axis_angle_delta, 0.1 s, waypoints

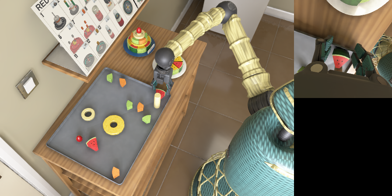R 575 -235 896, -1 -1 -100, -99 16 0, 65. Camera 481 570 2036, 11 -53 -84, -97 -22 1

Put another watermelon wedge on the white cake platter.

position: 0.0 0.0 0.0; gripper: 4.7
